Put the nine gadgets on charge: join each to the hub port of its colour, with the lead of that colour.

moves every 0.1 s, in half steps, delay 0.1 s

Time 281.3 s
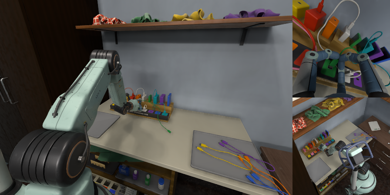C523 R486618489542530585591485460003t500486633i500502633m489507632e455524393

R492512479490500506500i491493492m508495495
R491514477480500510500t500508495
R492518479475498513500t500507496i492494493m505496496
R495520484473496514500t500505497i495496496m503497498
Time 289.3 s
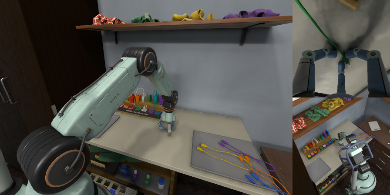C523 R533639428500600500589500453024t500480633i517510633m483510632e492521376

hold
R500500500
hold
hold
R500504500
R500506500
R500500500
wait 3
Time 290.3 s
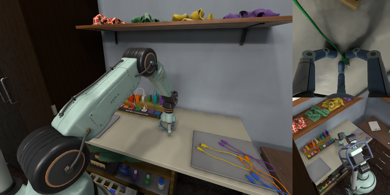C523 R533640428500600500589500454023t500480633i517510632m483510632e492521376

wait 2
Rt500505500i496498500m504498500
hold
Rt500505500i496498500m504497500
Rt500504500i500500501m500499500
Rt500504500i501500500m499500500
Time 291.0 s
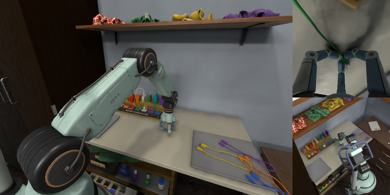C523 R533640428500600500589500454015t500486632i514508633m486508633e492521376

Rt500504500
Rt500504500
Rt500504500
Rt500505500
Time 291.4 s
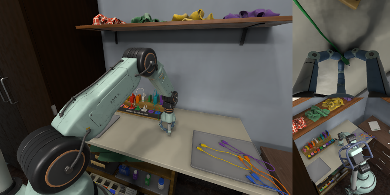C523 R533640428500600500589500454014t500490633i515508633m485508633e492521376

Rt500505500
Rt500505500
Rt500505500
Rt500501499i499500499m502500499
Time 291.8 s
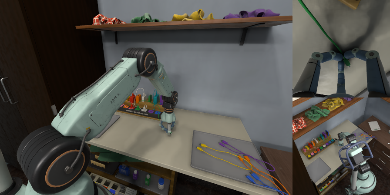C523 R533640428500600500589500454010t500496633i515508633m485508633e492521376

Rt500502498i494497497m506497497
Rt500505496i491495495m509495495
hold
Rt500502499i496498498m502499499
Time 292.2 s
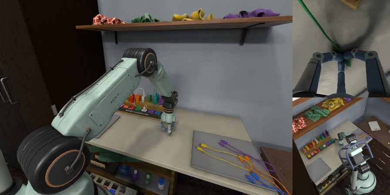C523 R533640428500600500589500454003t500498631i513507632m489506630e492521376

R500498500t500502499
R500494500i496497498m502499499
R500488500
R500482500
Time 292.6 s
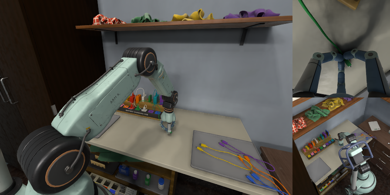C523 R533639428500600500589500454004t500498632i513508632m489506631e492521376

R500474500
R500468500t500503498
R500464500
R500464500
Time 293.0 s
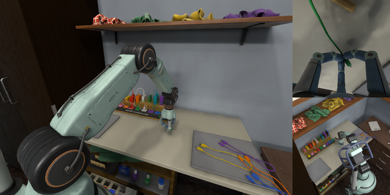C523 R533633428500600500589500454004t500498632i513507632m489506631e491518375

R500470500
R500478500
R500488500
hold
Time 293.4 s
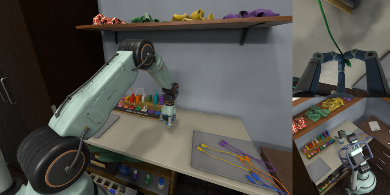C523 R533627428501600500589500454004t500498632i513507632m489506631e489514373

hold
R500492500502502499500
R500482500505504497500
R498468501509506495500
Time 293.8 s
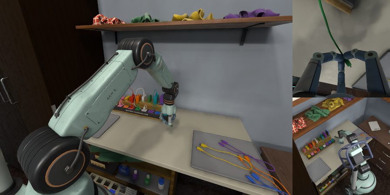C523 R533625428501600501588500453004t500498632i513507632m489506631e489513372

R496458500510508494500
R487450501512510493500
R476444503514510492500
R463438504518510491500
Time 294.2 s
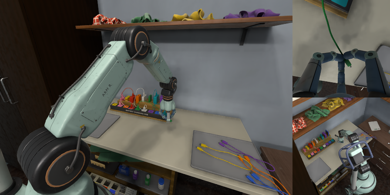C523 R531616429506599509585499447004t500498632i513507632m489506631e485505368

R451438504521512492500
R439440507522510494500
R426444512522506494500
R413452515521504496500
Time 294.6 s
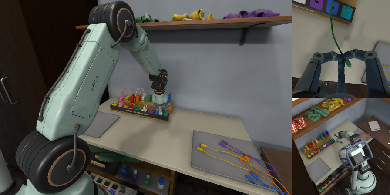C523 R519602431514596525581504441004t500498632i513507632m489506631e474492358

R404460516521502499500
R401464522522500501500
R403466528522498501500
R405466536524496502500
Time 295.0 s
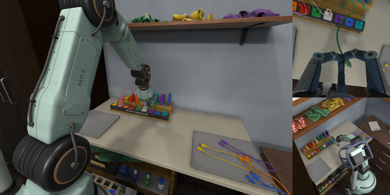C523 R498593435515590540580512441003t500498632i513507632m489506631e462483350

R408466542525496503500
R410464548525498503500
R414464555526498505500
R419464563527498507500
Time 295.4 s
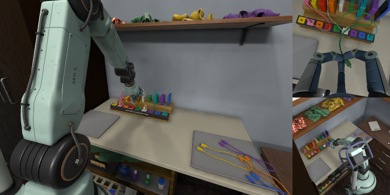C523 R478585445513581556581524446003t500498632i513507632m489506631e454480345

R422466568529498508500
R436470569527502510500
R449474571528504511500
R470482570528508511500
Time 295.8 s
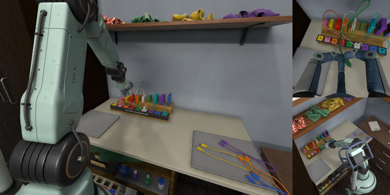C523 R464578460509569572578540452003t500498632i513507632m489506631e451480347

R492488563525512511500
R514496562523514512500
R536502560523518512500
R560510560523522512500
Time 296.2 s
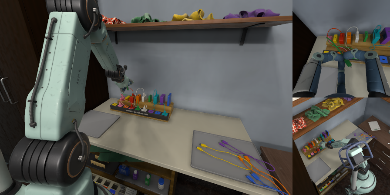C523 R464575475511555583570555454003t500498632i513507632m489506631e450485356

R576516557523522512500
R590520556522524510500
R592520556524524509500
R585520556525520506500
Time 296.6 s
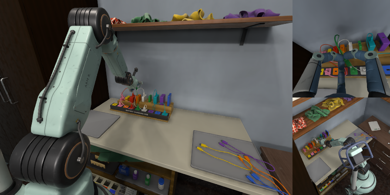C523 R481578488521542588557568453003t500498632i513507632m489506631e455493367

R581524556525518506500
R573522559522516505500
R562520556521514504500
R549518550519510500500
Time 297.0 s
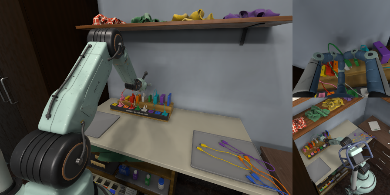C523 R498582501531528591547578460003t500498632i513507632m489507631e462506379

R539516544516506500500
R527512537512504500500
R516510530509502499500
R508508521507502500500
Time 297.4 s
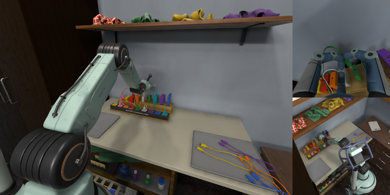C523 R505585510535519592545582466003t500498632i513507632m489507631e465518387

R507504515504502500500
R502502508
hold
hold
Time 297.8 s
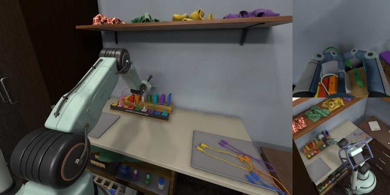C523 R506586513535516592545583468003t500498632i513507632m489507631e466522389

hold
R500508500503500501500
R502518499503498501500
R502530499504498502500
R502536499507498503500
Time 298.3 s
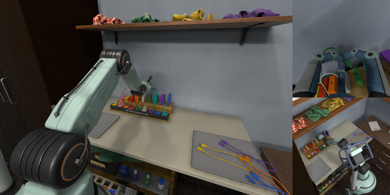C523 R506588513535515592545584469003t500498632i513507632m489507631e466524390

R502534499504498502500
R500524500501498502500
hold
hold
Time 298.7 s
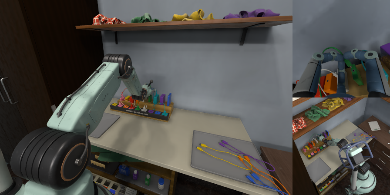C523 R507594513533514593544585472003t500498632i513507632m489507631e468529392

hold
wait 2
R502502499
R502506496
R500510493
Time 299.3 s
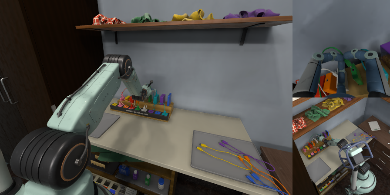C523 R507595513533514593544585472003t500498632i513507632m489507631e468529392

R500510496
R500508500
R500508504
R500508507
